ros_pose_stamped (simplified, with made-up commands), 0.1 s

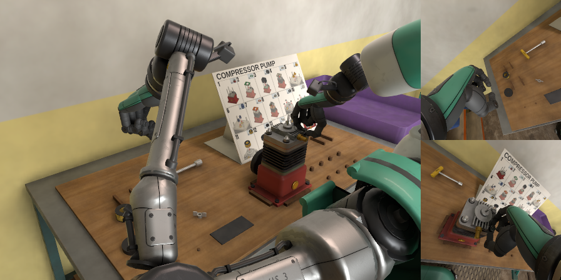R 391 -87 182, 3 1 -100, 98 -20 3, 7, tips 17 32 106, 18 64 108, 6 43 74, -10 40 65, -21 39 59. L 415 341 283, 0 0 -100, -100 -9 0, 7, tips 18 -31 106, 18 -63 107, 6 -43 74, -10 -40 66, -21 -39 59. Base. Camera -77 614 578, 69 -56 -46, -63 -78 1
right_pose: {position: {x: 0.3909, y: -0.0867, z: 0.1816}, orientation: {x: 0.773, y: 0.634, z: 0.013, w: 0.006}}
right_gripper: {position: 0.0068}
right_thumb: {thumb_x: 0.0172, thumb_y: 0.0322, thumb_z: 0.1064}
right_index: {index_x: 0.0181, index_y: 0.0645, index_z: 0.1082}
right_middle: {middle_x: 0.0065, middle_y: 0.0434, middle_z: 0.0737}
right_ring: {ring_x: -0.0097, ring_y: 0.0399, ring_z: 0.0655}
right_little: {little_x: -0.0211, little_y: 0.0392, little_z: 0.0593}
left_pose: {position: {x: 0.4152, y: 0.3406, z: 0.2834}, orientation: {x: -0.739, y: 0.674, z: 0.001, w: 0.001}}
left_gripper: {position: 0.0068}
left_thumb: {thumb_x: 0.0176, thumb_y: -0.0312, thumb_z: 0.1061}
left_index: {index_x: 0.0178, index_y: -0.0626, index_z: 0.1074}
left_middle: {middle_x: 0.0062, middle_y: -0.0434, middle_z: 0.0742}
left_ring: {ring_x: -0.0099, ring_y: -0.0404, ring_z: 0.0662}
left_little: {little_x: -0.0214, little_y: -0.0394, little_z: 0.0592}
base: {forward: 0.0000, left: 0.0000, turn_left: 0.000}

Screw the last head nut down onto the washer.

right_pose: {position: {x: 0.3897, y: -0.0910, z: 0.1814}, orientation: {x: 0.772, y: 0.635, z: 0.012, w: 0.006}}
right_gripper: {position: 0.0049}
right_thumb: {thumb_x: 0.0171, thumb_y: 0.0323, thumb_z: 0.1063}
right_index: {index_x: 0.0181, index_y: 0.0605, index_z: 0.1082}
right_middle: {middle_x: 0.0065, middle_y: 0.0434, middle_z: 0.0738}
right_ring: {ring_x: -0.0097, ring_y: 0.0402, ring_z: 0.0649}
right_little: {little_x: -0.0217, little_y: 0.0393, little_z: 0.0589}
left_pose: {position: {x: 0.4145, y: 0.3407, z: 0.2836}, orientation: {x: -0.739, y: 0.674, z: 0.001, w: 0.001}}
left_gripper: {position: 0.0070}
left_thumb: {thumb_x: 0.0177, thumb_y: -0.0310, thumb_z: 0.1061}
left_index: {index_x: 0.0174, index_y: -0.0618, index_z: 0.1080}
left_middle: {middle_x: 0.0061, middle_y: -0.0435, middle_z: 0.0737}
left_ring: {ring_x: -0.0100, ring_y: -0.0405, ring_z: 0.0662}
left_little: {little_x: -0.0211, little_y: -0.0394, little_z: 0.0592}
base: {forward: 0.0000, left: -0.0002, turn_left: 0.000}
